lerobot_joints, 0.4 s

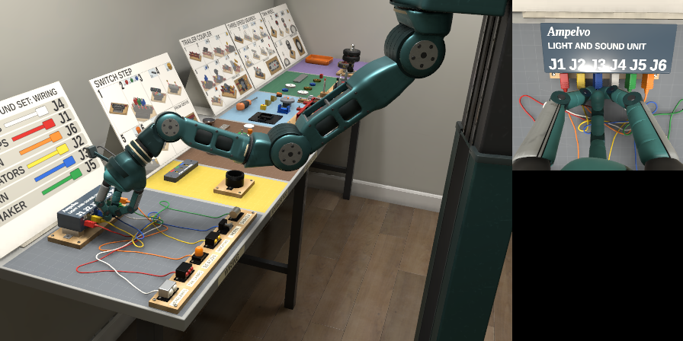R joints -14 43 64 17 -58 138, 699 167 49, 32 -7 -95, -64 -75 -16, 2, tips 0 -11 153, 8 5 152, 7 -4 137. Torso joints 603. Base. Camera 261 1298 674, 10 -92 -39, -99 -13 6
{"j1.pos": -14.5, "j2.pos": 42.9, "j3.pos": 64.2, "j4.pos": 17.4, "j5.pos": -58.2, "j6.pos": 137.7, "grip.pos": 1, "thumb_x.pos": 0.0, "thumb_y.pos": -10.7, "thumb_z.pos": 152.5, "index_x.pos": 7.8, "index_y.pos": 4.5, "index_z.pos": 152.0, "middle_x.pos": 6.9, "middle_y.pos": -4.0, "middle_z.pos": 137.0, "t1.pos": 603.0, "forward.pos": 0.0, "left.pos": 0.0, "turn_left.pos": 0.0}

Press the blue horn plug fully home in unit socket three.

{"j1.pos": -14.0, "j2.pos": 44.9, "j3.pos": 60.0, "j4.pos": 17.9, "j5.pos": -55.9, "j6.pos": 136.1, "grip.pos": 3, "thumb_x.pos": 0.0, "thumb_y.pos": -7.7, "thumb_z.pos": 151.5, "index_x.pos": 14.0, "index_y.pos": 7.6, "index_z.pos": 155.2, "middle_x.pos": 7.2, "middle_y.pos": -3.8, "middle_z.pos": 137.0, "t1.pos": 602.9, "forward.pos": 0.0, "left.pos": 0.0, "turn_left.pos": 0.0}
